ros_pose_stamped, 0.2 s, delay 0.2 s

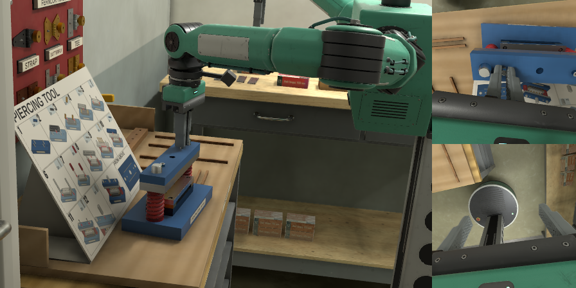R 409 -202 341, 0 1 -100, 0 -100 -1, 110. L 496 427 161, 0 0 -100, 23 97 0, 8. Base. Camera 253 1670 566, 13 -94 -31, -99 -16 6
right_pose: {position: {x: 0.4092, y: -0.2018, z: 0.3412}, orientation: {x: -1.000, y: 0.000, z: -0.001, w: 0.003}}
right_gripper: {position: 0.1100}
left_pose: {position: {x: 0.4964, y: 0.4270, z: 0.1606}, orientation: {x: 0.116, y: 0.993, z: 0.001, w: 0.000}}
left_gripper: {position: 0.0085}
base: {forward: 0.0000, left: 0.0000, turn_left: 0.000}

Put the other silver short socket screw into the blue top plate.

right_pose: {position: {x: 0.4095, y: -0.2018, z: 0.3410}, orientation: {x: -1.000, y: 0.000, z: -0.001, w: 0.003}}
left_pose: {position: {x: 0.4971, y: 0.4274, z: 0.1572}, orientation: {x: 0.115, y: 0.993, z: 0.000, w: 0.001}}
left_gripper: {position: 0.0000}
